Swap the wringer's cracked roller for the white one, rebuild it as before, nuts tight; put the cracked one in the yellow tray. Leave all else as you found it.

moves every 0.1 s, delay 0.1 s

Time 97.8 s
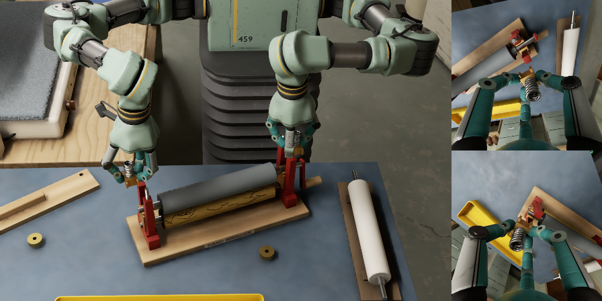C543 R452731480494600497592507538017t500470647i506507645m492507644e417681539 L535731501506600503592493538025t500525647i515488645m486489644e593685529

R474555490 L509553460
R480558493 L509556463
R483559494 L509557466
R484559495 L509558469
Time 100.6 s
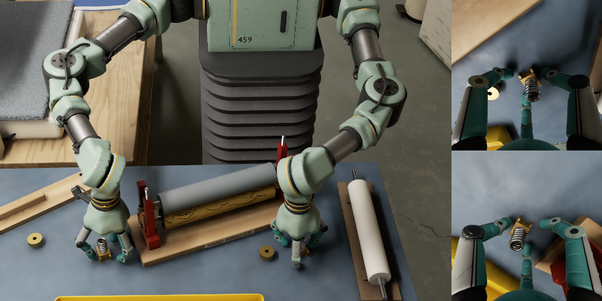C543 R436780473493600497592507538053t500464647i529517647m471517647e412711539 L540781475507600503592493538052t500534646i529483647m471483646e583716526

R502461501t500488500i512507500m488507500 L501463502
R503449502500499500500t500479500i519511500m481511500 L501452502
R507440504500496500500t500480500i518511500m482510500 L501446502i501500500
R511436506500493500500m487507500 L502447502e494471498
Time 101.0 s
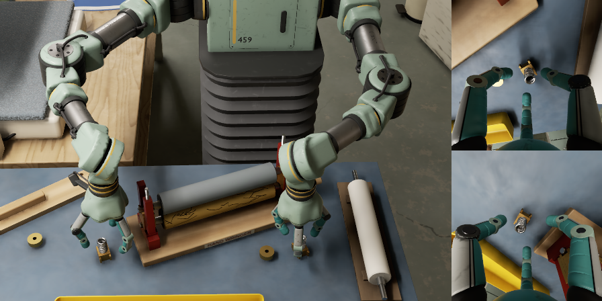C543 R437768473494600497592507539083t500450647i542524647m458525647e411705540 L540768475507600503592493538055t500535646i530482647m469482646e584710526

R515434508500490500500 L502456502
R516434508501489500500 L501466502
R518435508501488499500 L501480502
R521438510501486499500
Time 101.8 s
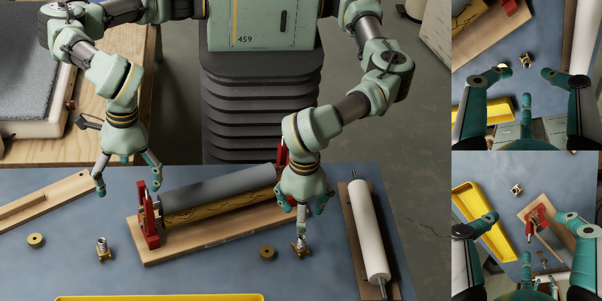C543 R452730481496600496570505571102t500441647i551530647m449529647e415681541 L540753475507600503592493538055t500535646i531482647m469482646e584699526

R561501527502456499500
R561505527502456499500
R561508527502457499500
R561509528502457500500
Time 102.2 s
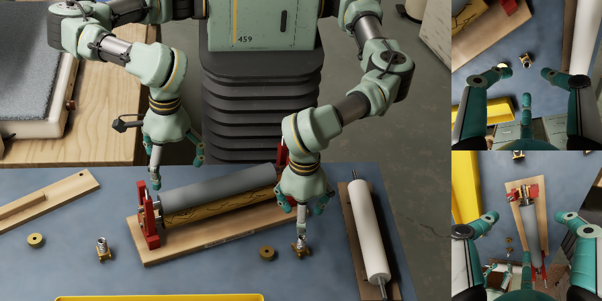C543 R473731489499600497525503597102t500441647i551530647m449529647e420679538 L540753475507600503592493538055t500535646i531482647m469482646e584699526

R561510528502456500500
R558513527502458500500
R545526521502468500500
R529541514502480500500
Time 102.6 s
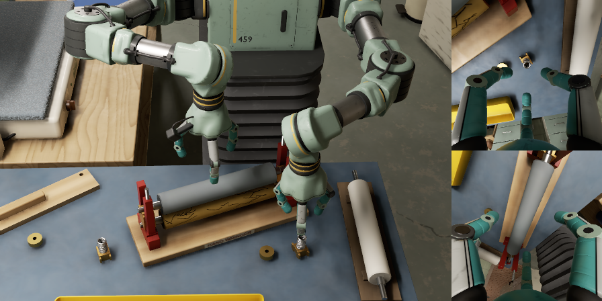C543 R493735498499600499474501597102t500441647i551530647m449529647e430679533 L540753475507600503592493538055t500535646i531482647m469482646e584699526

R513550507501491499500
R504550503500496499500t500502500i498499500m502499500
R500541501t500506500i495497500m505497500
R500530501t500504500i498499500m502499500
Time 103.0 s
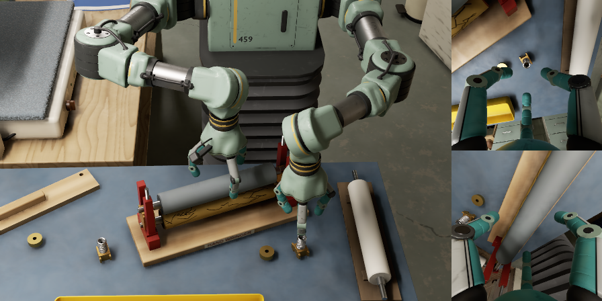C543 R498751501500600500462500592101t500442647i550530647m449529647e434688529 L540753475507600503592493538055t500535646i531482647m469482646e584699526

R501516502t500504500i497498500m504498500
R501507502i497498500m504498500
hold
Rt500502500i496497500m504498500
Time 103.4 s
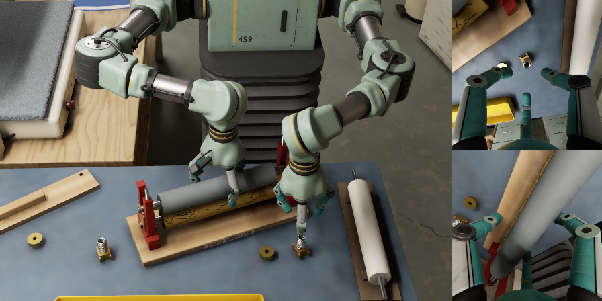C543 R498758501500600500462500592092t500446647i547527647m453527647e433693528 L540753475507600503592493538055t500535646i531482647m469482646e584699526

Rm499500500
Rt500503500i496497500
Rt500504500
Rt500504500i501500500
R501498501t500504500i501500500
Rt500505500
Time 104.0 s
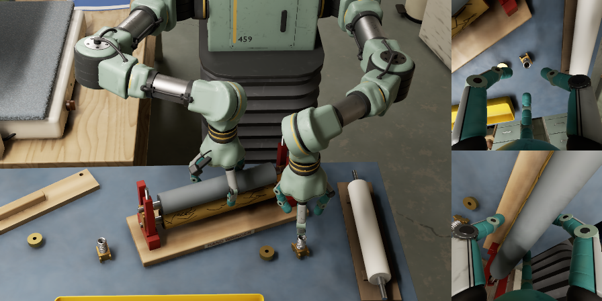C543 R498758501500600500462500592087t500451647i545527647m453527647e433694528 L540753475507600503592493538055t500535646i531482647m469482646e584699526

Rt500505500
Rt500505500
Rt500505500
Rt500506500
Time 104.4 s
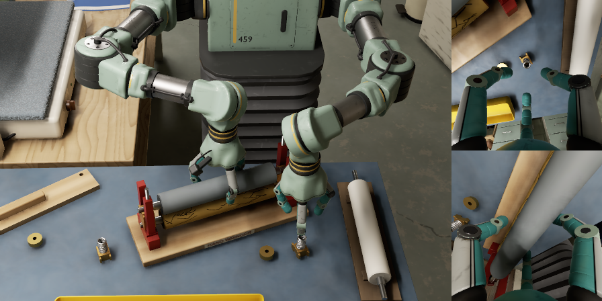C543 R498758501500600500462500592084t500457647i545527647m453527647e433694528 L540753475507600503592493538055t500535646i531482647m469482646e584699526

Rt500506500
Rt500506500
Rt500506500
Rt500506500
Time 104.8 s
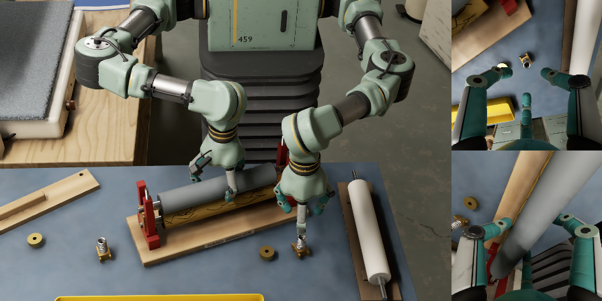C543 R498758501500600500462500592079t500464647i545527647m453527647e433694528 L540753475507600503592493538055t500535646i531482647m469482646e584699526

Rt500506500
Rt500504499i495496500m505497500
Rt500510496i486491498m514491498
Rt500516493i478486495m522486496
Rt500518493i479486495m521487496
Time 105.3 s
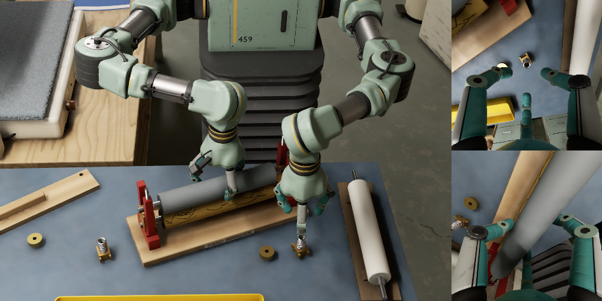C543 R498758501500600500462500592074t500467647i543526647m456527647e433694528 L540753475507600503592493538055t500535646i531482647m469482646e584699526

Rt500522493i483485496m517486496
Rt500521493i484486496m516487496
Ri485486496m514486496
hold
hold
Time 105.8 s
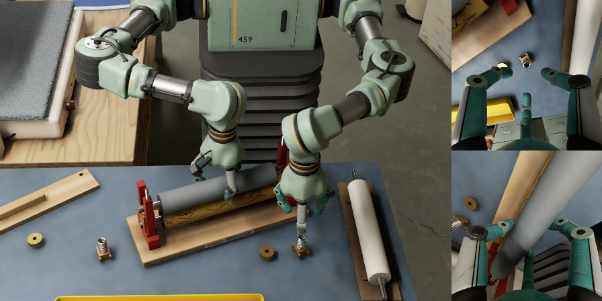C543 R498758501500600500462500592061t500468647i533525646m467525646e433694528 L540753475507600503592493538055t500535646i531482647m469482646e584699526

hold
Ri488485496m512486496
L500498502
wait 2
R501489501i489484496m511485496
R501478501i487486496m513487496
R501461501
R501447501 L501498503
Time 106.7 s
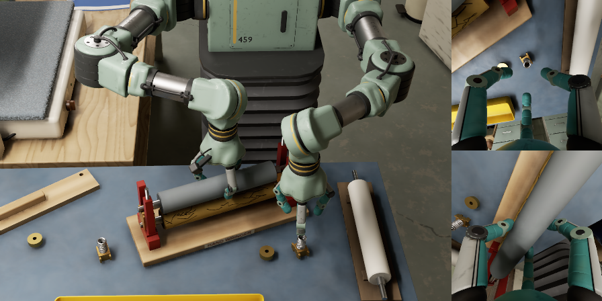C543 R498755501500600500462500592060t500467647i532525646m467525646e433692528 L540753475507600503592493538055t500535646i531482647m469482646e584699526

R501433503
R499428503
R493426505500498500500
R483432507500495500500i489486496m510486496
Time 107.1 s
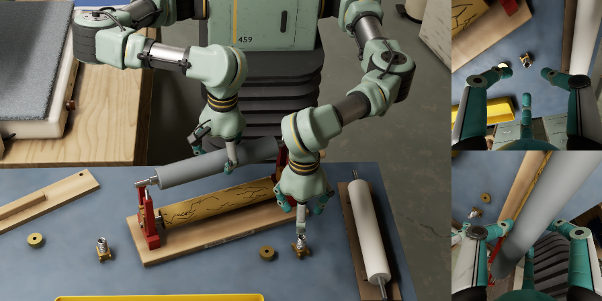C543 R498734501500600500462500592059t500468647i531525646m468525646e434680531 L540753475507600503592493538055t500535646i531482647m469482646e584699526

R468447512500492500500
R456466516500488500500
R447494518500486500500
R445516519500485500500
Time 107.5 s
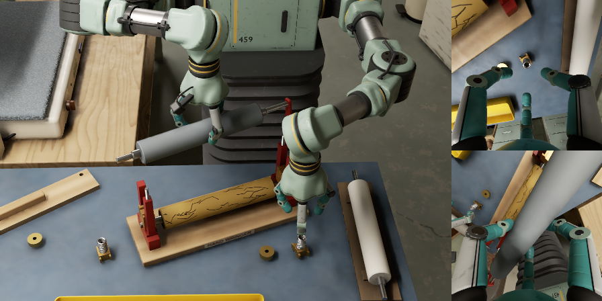C543 R487718504500600500452500588059t500467647i531525646m468525646e427669538 L540753475506600503592493538055t500535646i531482647m469482646e584699526

R446532519500486500500
R448538518500486501500i489487496m511487497
R453543517500487501500
R459547515500489501500
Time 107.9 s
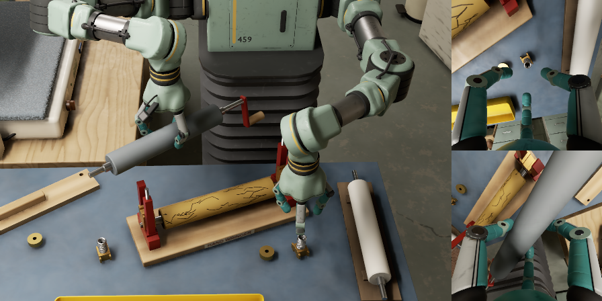C543 R467730510500600500438500578059t500467647i531525646m468525646e410675547 L539753475507600503592493538055t500535646i531482647m469482646e584699526

R464551514500490500500
R467553513500491500500
R468555512500491500500
R469556512500492500500
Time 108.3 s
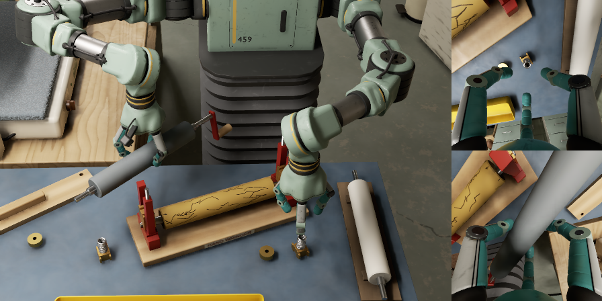C543 R454749514500600500429500570059t500467647i531525646m468525646e398686555 L540753475507600503592493538055t500535646i531482647m469482646e584699526

R470554512500492500500
R472551511499492500500
R479543509499494500500
R487535507499496500500
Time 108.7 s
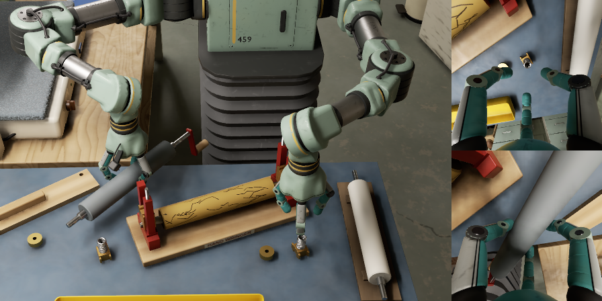C543 R444769517500600500422500563059t500467647i531525646m469525646e391697562 L539753475507600503592493538055t500535646i531482647m469482646e584699526

R495524504
R499516502
R501507501
R501501501
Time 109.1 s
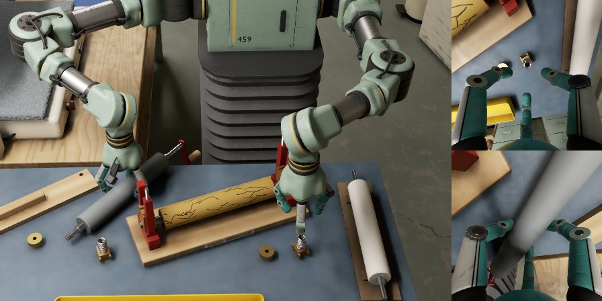C543 R441779518501600500421500561059t500468647i530525645m468525646e389702564 L540753475507600503592493538055t500535646i531482647m469482646e584699526

hold
hold
hold
R501496501
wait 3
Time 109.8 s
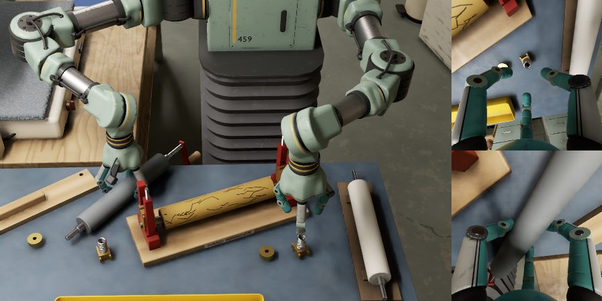C543 R441779518500600500421500561059t500468647i530525645m469525646e389703564 L540753475507600503592493538055t500535646i531482647m469482646e584699526

R501496501
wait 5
Ri490486497m511486496
hold
R501498501t500517495i491491498m510490497
Rt500506498i497496499m503496499
Rt500499500i501500500m499500500
Rt500498500i502501500m498501500
Rt500497500i503501500m497501500
Rt500496500i504501500m496501500
Rt500487499i511502500m489502500
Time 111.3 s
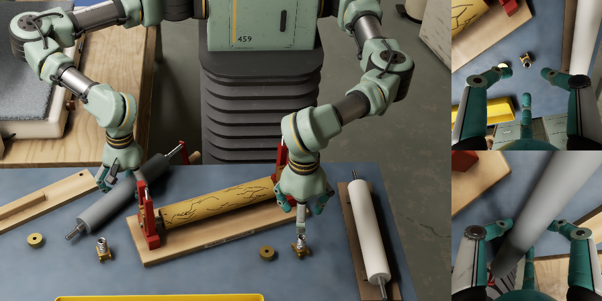C543 R441779518501600500421501561064t500464647i532527646m467527646e389703564 L540753475507600503592493538055t500535646i531482647m469482646e584699526

Rt500489499i513502500m488502500
R501499502i510499501m491499501
Rt500498500i504498501m497498501
R501498502i498496500m502496500 L501498503
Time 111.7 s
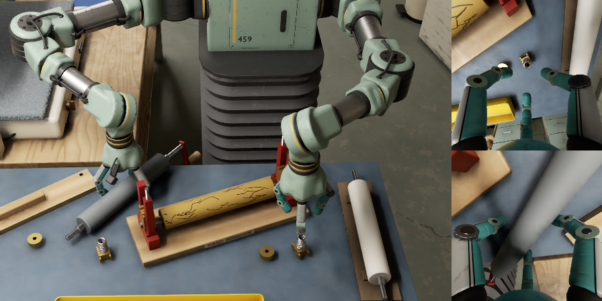C543 R441779518501600500421501561085t500453646i544528646m455528646e389703564 L540753475507600503592493538055t500535646i531482647m469482646e584699526

R501491502i497497500 L500492509501500501500
R501481501t500503500i500499500 L498485518
R503465499500503500500t500512500m508494500 L496474530503500503500
R504451496500508500500t500511500m510493500 L494466540504500504500
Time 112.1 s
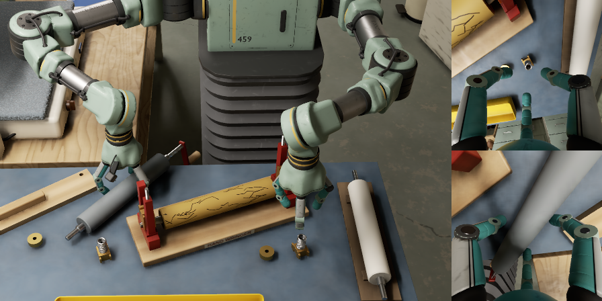C543 R441775518501600500421501561081t500454647i543525646m458525646e389702564 L539750478506600504592493538055t500535646i531482647m469482646e585698526

R508441490501520499500t500505500m510494500 L493459547505500505500
R511437484501531498500t500501500i497498500m501499500 L492456551505500505500
R513436479502539497500t500505499i491494499m504498499 L491455553506499505500
R514436477502542497500t500502500i494497500m503498500 L491456553506499505500
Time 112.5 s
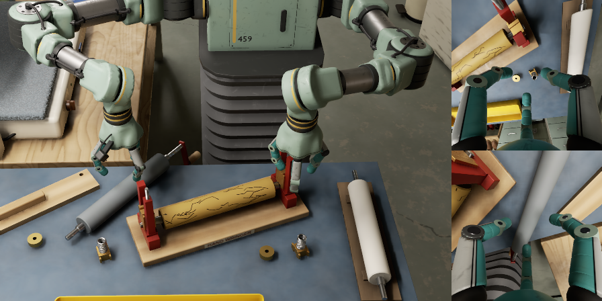C543 R443756514502600500439501579068t500462647i543525647m466520646e390695563 L536737494500600508593496538055t500535646i531482647m469482646e592692528

R515438475502543497500i490494500 L491464551506500505500
R516441473502544497500t500502500i497498500m504498500 L492476547505500505500
R516452473500548496500t500499500i499499500m501500500 L495506534504500504500
R516463473499552496500i497498500 L498536518
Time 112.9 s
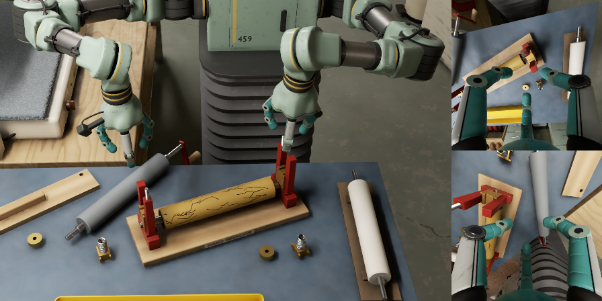C543 R448735505507600500486500599056t500466647i534520646m470517646e396687557 L532726511495599514592500538055t500535646i531482647m469482646e597688529

R517474472498556496500e517492483 L500559507
R518478471498557496500m499500500 L501566502
R518480469497558496500 L501562501e502549500
R518482470497557496500 L501554501
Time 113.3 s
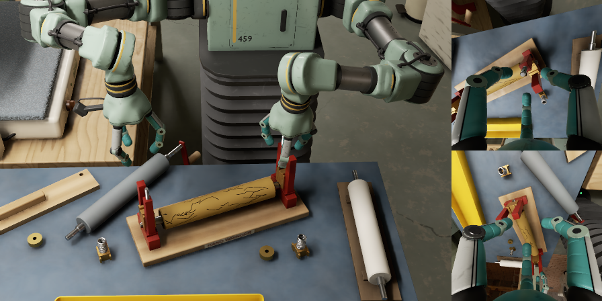C543 R454726495510599493549501587055t500464647i532518646m470518646e402683551 L532745513493599516592500538055t500535646i531482647m469482646e599702529

R517493474497551496500 L501542502t500497499i495503499m505503499
R515507479497543497500 L501531502t500499500i499501500m501501500
R510529486498528498500 L501519502t500497500i495503499m504503499
R505548494 Lt500501501i501499501m499499501
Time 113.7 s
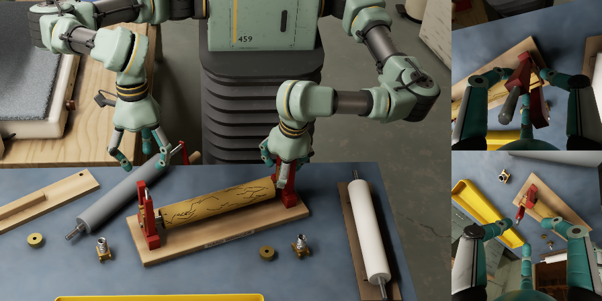C543 R459725485507599485589500545055t500464647i531518646m469518646e408683545 L532759514493598516592500538050t500534646i529484646m472484646e600714529

R501561499 Li501499500
R500564501
R500559502
R501551502t500501500i499499500m501500500 Lm499500500
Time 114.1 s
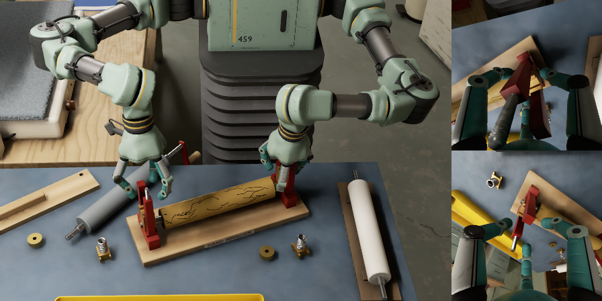C543 R460746484507599484592500538055t500464647i531518646m469518646e407694544 L532761514493599516592500538052t500534647i529483646m471483647e600716530

R501539502t500504499i496498499m504498499
R502529502t500502500i498499500m502499500 Lt500496500i498501501m504502500
R501517501t500505500i496498500m504498500 Lt500495500i496502501m505503500
Rm503498501 Lt500494500i496502500
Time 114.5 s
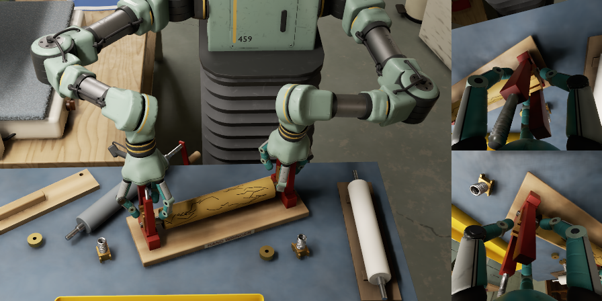C543 R460759484507598484592500539050t500467646i529516646m472516646e406704544 L532761514493599516592500538050t500533647i529483647m472484647e600716530

R501501501t500504500i497498500 Lt500495500i495503500m505503500
Rt500505500i496498500m504498500 Lt500495500i495503500m505503500
Rt500500501m504497500 Lt500499500i495503500m505503500
Rt500499500i497498501m505497500 Li495503500m505503500
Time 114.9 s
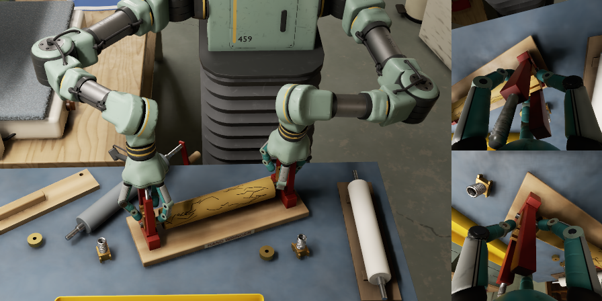C543 R460761484507598484592500539042t500471647i525514646m475514647e406705544 L532761514493599516592500538037t500527647i523486647m478487647e600716530

Ri497498501m504498500 Li495503500m503502500
Ri496498500m505498500 Li495503500m500501500
Ri495497500m505498500 Lt500497499i498502499m503502499
Ri495497500m504497500 Lt500493498i494504497m508505497
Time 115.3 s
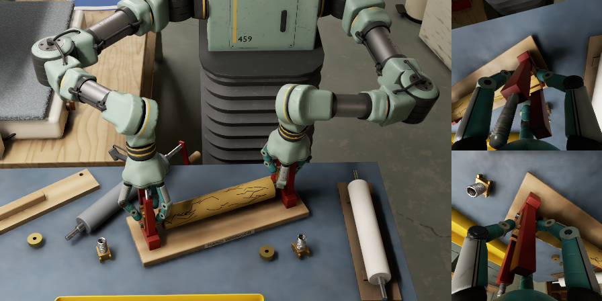C543 R460761484507598484592500539036t500470647i522512647m480512647e406705544 L532761514493599516592500538033t500528647i519489647m480488647e600716530

Ri495497500m504497500 Lt500489496i491506494m512508494
Ri495497500m504497500 Lt500488496i490507494m512508494
Ri495497500m501499500 Lt500488495i492508495m508508495
Ri495497500 Lt500487496i496507498m504508497
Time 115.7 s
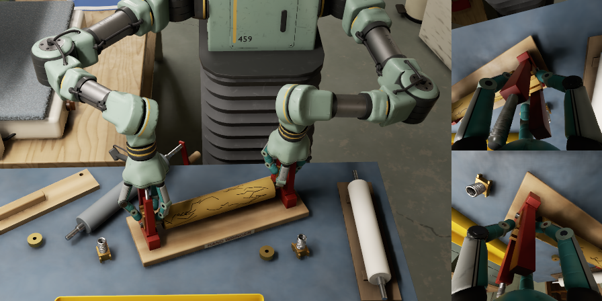C543 R460761484507598484592500539029t500469647i516510647m484509647e406705544 L532761514493599516592500538023t500527647i513490644m488490645e600716530

Ri494497499 Lt500488496i498507498m502508498
Ri494496499 Li498508498m502509498
Ri498498499m501499500
Rt500505499i495496497m506496498
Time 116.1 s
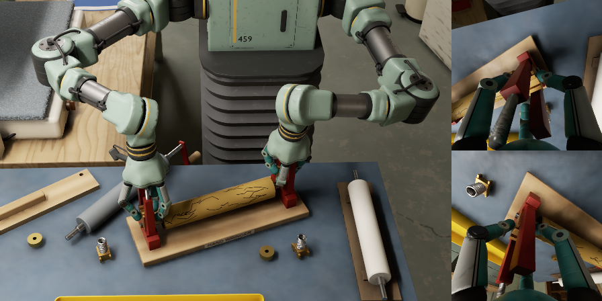C543 R460761484507598484592500539026t500469647i512508647m484509647e406705544 L532761514493599516592500538023t500527647i513490644m488490645e600716530

Rt500509497i491493494m510494495 Li499508498m502510497
Rt500511496i489492492m512493493
Rt500511496i491492494m509494495
Rt500512496i494492496m504494497 Lt500487495i500509498m501510497
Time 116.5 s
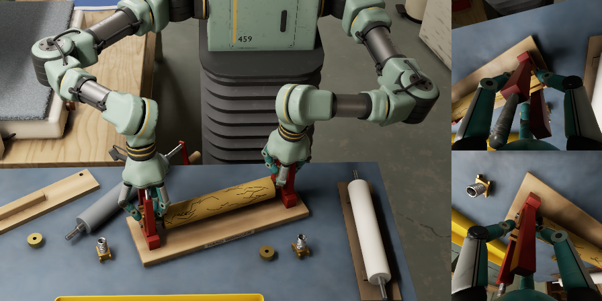C543 R460761484507598484592500539018t500470646i506507644m492507644e406705544 L532761514493599516592500538023t500527647i513490644m488491645e600716530

Ri496491497
Rt500511497m502493498 Li500509499m500510498
L501499501
R501497501i497490497 L501498501
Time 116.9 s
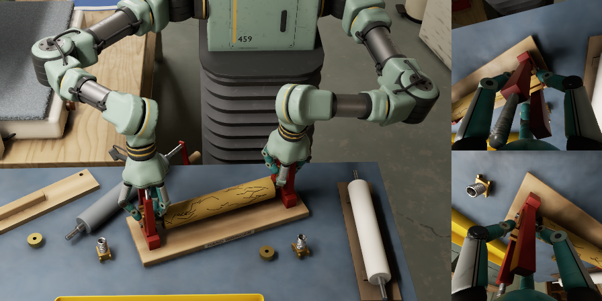C543 R460761484507598484592500539017t500470646i506507645m492507644e406705544 L532761514493599516592500538023t500527647i514491645m488491645e600716530

R502490501 L501490501
R502480502i498490496m501493498 L501480501
R502464502 L501465501
R502452502 L501452501500500500500
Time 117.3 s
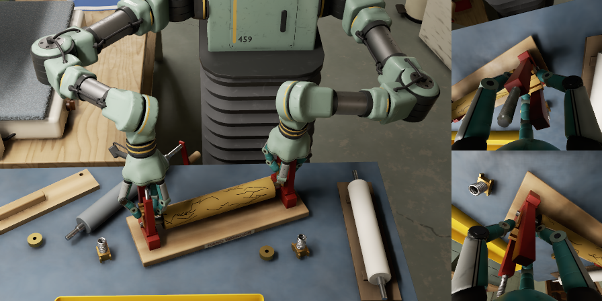C543 R460758484507598484592500539017t500470647i506506645m491506644e406704544 L532758513493598516592500538024t500527647i513491645m487491645e600714529

R501442502 L501442502
R501437502t500513495i499490497m500493498 L501436502
R501434501 L502435502t500488495i493505495m508506495
R499436500 L504437503
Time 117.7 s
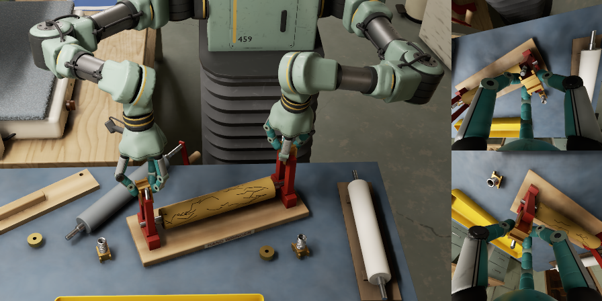C543 R460739484507598484592500539017t500469647i506506644m491506644e407694544 L532739513493598516592500538023t500528647i513491645m487491645e599702529

R486458494 L516459510
R472485486i500491498m499493499 L530487518t500488496i496506498m504507497
R462516481 L537520521i496506498m504507497
R461534479 L533541519
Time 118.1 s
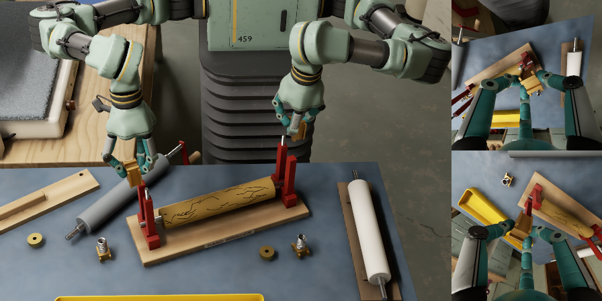C543 R454727481507598484592500539018t500469647i507506645m491506644e408685545 L537727517493599516592500538021t500527647i510490644m490490644e602691530

R463545481 L525554515
R463548482 L519559512e521549508
R464547483 L516560511
R463546483 L515560510
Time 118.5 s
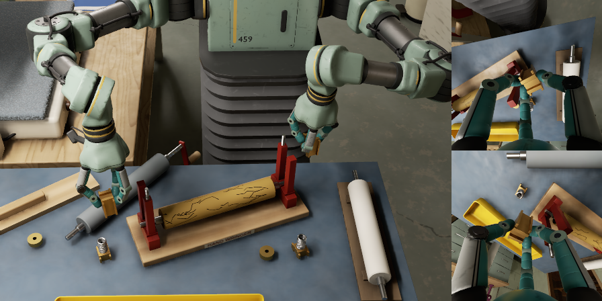C543 R441742474507599485592499539018t500469647i507506645m491505645e405693546 L546745522493598516592500538020t500527647i510490644m491490644e613704534

R464546483 L514558510
R465546483 L513555509
R467545484 L510545506
R469542485 L507536504
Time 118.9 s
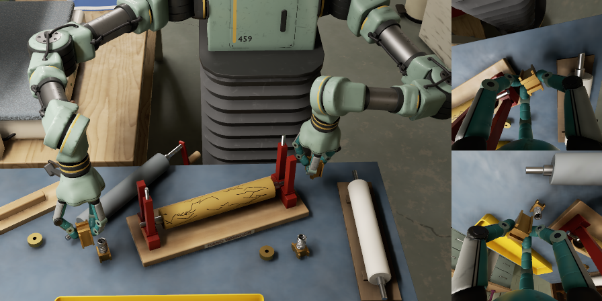C543 R428759467507599485592499539018t500469647i507505645m491505645e405702545 L550766524493598516592500538020t500527647i510490644m491490644e619719538

R477536489 L503525502
R486530494 L502518502
R495522498 L501510502
R499517501
